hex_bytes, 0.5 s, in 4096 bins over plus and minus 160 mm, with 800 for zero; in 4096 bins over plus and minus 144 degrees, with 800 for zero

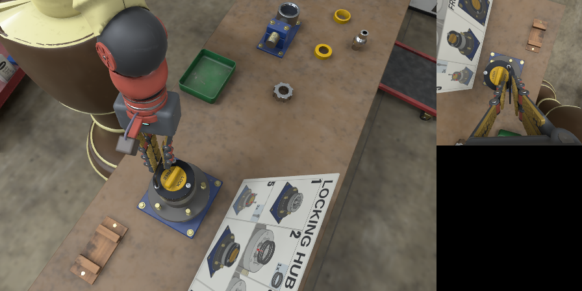R -110 547 210, -3 98 -18, -98 0 18, 14. Camera 726, 1 91 40, 100 -1 0

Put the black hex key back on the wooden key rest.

7F78047FE800800800FFF
